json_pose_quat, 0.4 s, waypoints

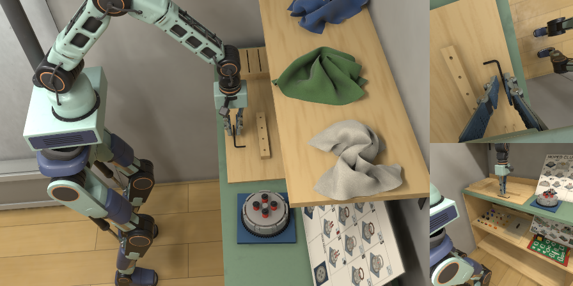R 503 -79 916, -1 0 -100, -100 5 1, 15. Base. Camera 476 -1106 2109, -2 63 -77, 99 -8 -9
{"arm": {"position": [0.503, -0.079, 0.916], "rotation": [0.001, 0.689, -0.725, -0.004], "gripper": 0.015}, "base": [0.000, 0.000, 0.000]}

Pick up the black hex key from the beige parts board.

{"arm": {"position": [0.502, -0.080, 0.884], "rotation": [-0.002, 0.691, -0.722, -0.002]}}
